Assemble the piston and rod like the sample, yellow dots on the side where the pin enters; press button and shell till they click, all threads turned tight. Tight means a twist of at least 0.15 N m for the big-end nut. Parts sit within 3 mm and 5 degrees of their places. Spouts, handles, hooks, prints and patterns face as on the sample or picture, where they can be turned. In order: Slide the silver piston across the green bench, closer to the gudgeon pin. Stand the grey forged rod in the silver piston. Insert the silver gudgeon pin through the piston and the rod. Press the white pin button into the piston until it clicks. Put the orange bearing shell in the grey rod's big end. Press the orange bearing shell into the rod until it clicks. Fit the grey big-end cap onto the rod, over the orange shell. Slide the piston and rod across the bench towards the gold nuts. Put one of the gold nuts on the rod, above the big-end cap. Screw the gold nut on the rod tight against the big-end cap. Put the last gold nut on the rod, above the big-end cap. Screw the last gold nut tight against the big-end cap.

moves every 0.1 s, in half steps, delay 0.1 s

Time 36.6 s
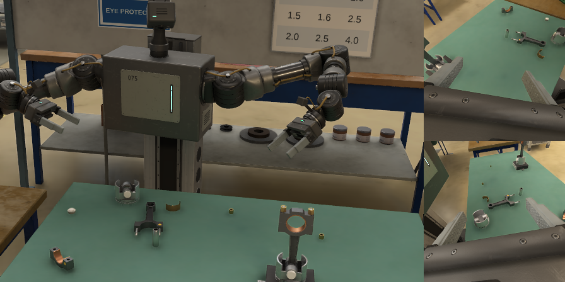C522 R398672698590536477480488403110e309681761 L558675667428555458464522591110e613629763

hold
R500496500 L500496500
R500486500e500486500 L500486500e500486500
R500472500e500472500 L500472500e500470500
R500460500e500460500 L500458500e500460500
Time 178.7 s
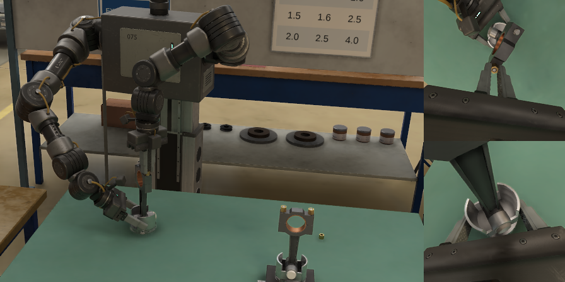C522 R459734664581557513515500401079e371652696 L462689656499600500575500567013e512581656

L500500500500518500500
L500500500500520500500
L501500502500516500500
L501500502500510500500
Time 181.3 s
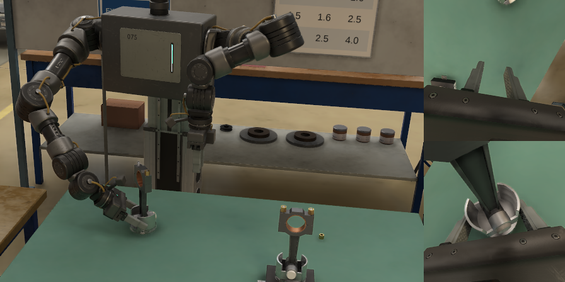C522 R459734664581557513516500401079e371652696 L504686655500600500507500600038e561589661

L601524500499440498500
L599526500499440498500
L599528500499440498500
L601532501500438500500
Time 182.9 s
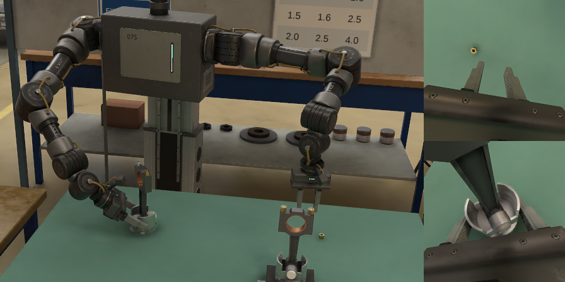C522 R459734664581557513516500401079e371652696 L586719655500600501400500491038e607618702

L545528500498470501500
L528518500497480499500
L513508499
L504502500
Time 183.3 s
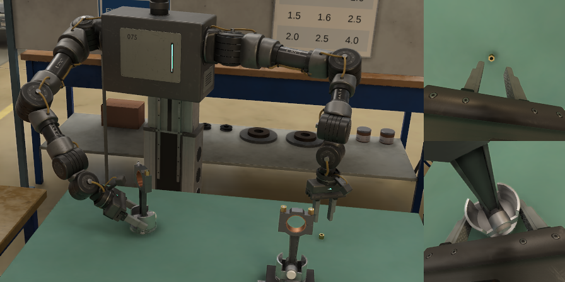C522 R459734664581557513516500401079e371652696 L595724655500600500404500472038e608619703

hold
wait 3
L498498501
hold
hold
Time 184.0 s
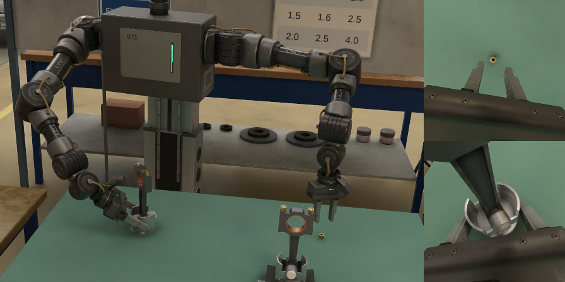C522 R459734664581557513516500401079e371652696 L595724655500600500404500473038e608619703

hold
L498510501500498500500
L499524503501496502500
L501540504503494501500e490514485
L502550506500492500500e490522485
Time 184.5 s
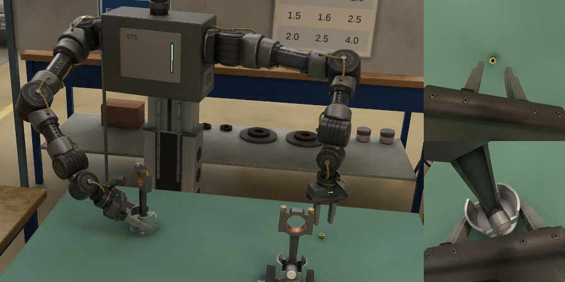C522 R459734664581557513516500401079e371652696 L595729655500600500405500470038e607620701

L500550506500492500500e491524488
L501540504500494500500e491516488
L501526502
L500514500
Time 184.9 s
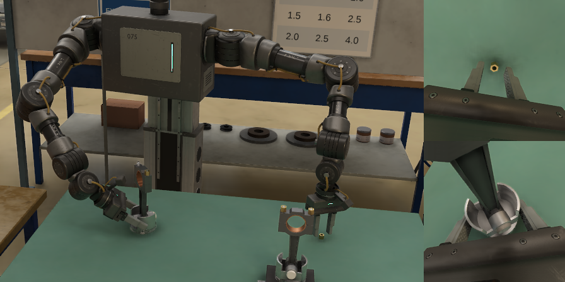C522 R459734664581557513516500401079e371652696 L595738656500600501406500466038e605624698

hold
hold
L500500500500500500463
hold
hold
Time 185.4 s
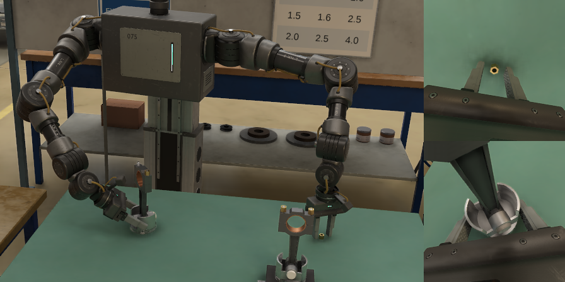C522 R459734664581557513516500401079e371652696 L595739656500600501406500466032e605625697

L498498501
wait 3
L500500500
hold
hold
L498492501
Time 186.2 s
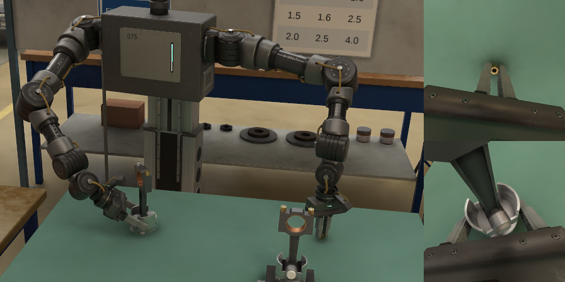C522 R459734664581557513516500401079e371652696 L595739656500600501406500466013e605625697

L496482501500498500500
L482472503500494500500
L465464503500488500500
L440458506500480500500
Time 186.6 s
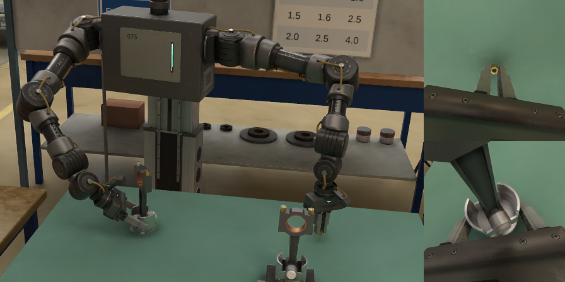C522 R459734664581557513516500401079e371652696 L591733656500600500407500462013e606623699

L421456507500474500500
L407460510500470500500
L401462511500466500500
L397462512502464499500
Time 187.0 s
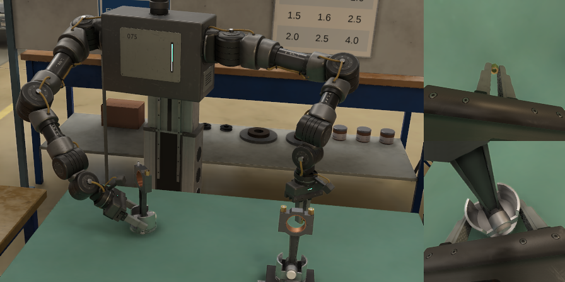C522 R459734664581557513516500401079e372652696 L573725658500600500418500443013e605621698

L397462510503466501500e476492456
L399462509501466502500e467492448
L397462512500464500500e460490441
L397462512500464500500
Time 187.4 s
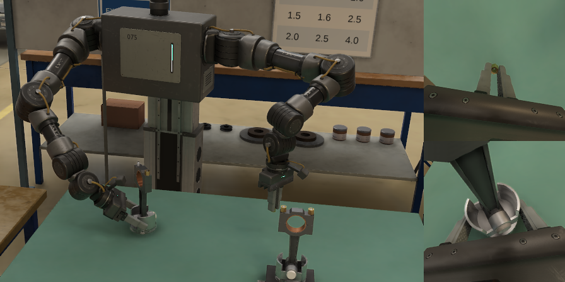C522 R459734664581557513516500401079e371652696 L552717660500600500434500425013e598620687

L397462510500464500500
L399462511503464501500
L399462511503464501500e423472425
Re504498499 L397462512500464500500e413460424
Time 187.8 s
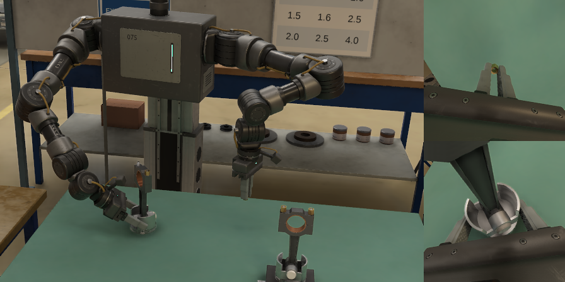C522 R459734664581557513516500401079e371652696 L530709663500600500455500410013e585617673

L397462510500466500500e398446426
L399462511500466500500e398454437
L399460509500464500500e395460444
L399462511501464502500e395466455
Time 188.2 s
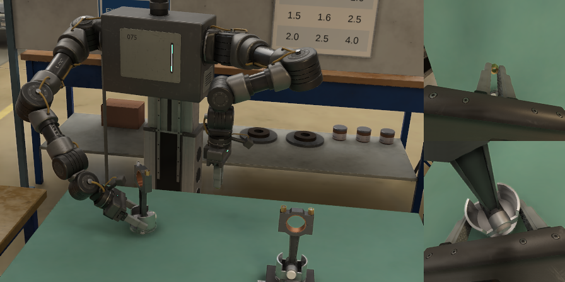C522 R459734664581557513516500401079e371652696 L509701665500600499479500402013e564607659

L397462512501464502500e387454462
L397462512501464502500e388446473
L397460510500464500500e385450480
L399462509502466499500e392462488
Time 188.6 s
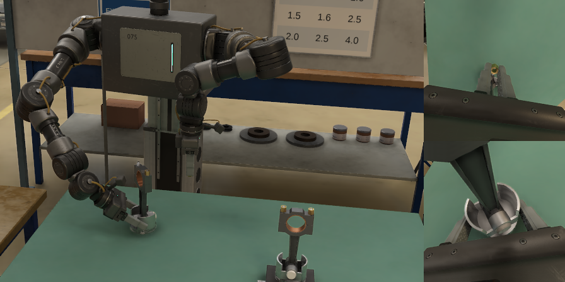C522 R459734664581557513516500401079e372652696 L487692668500600499505499400013e540597652

L399462511500466500500
L399462511501464502500
L401462511501466502500
L411466509500470500500
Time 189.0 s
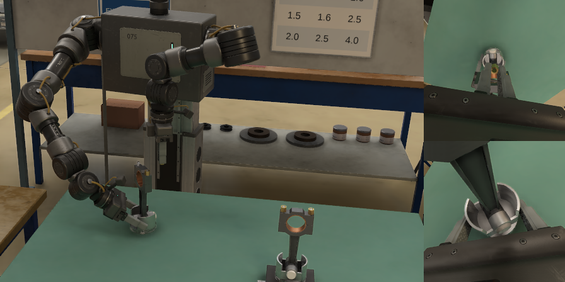C522 R459734664581557513516500401079e372652696 L466684670500600500530500404013e519591652

L424470508500474500500
L445478507500480500500
L465486505499488503500
L486494501
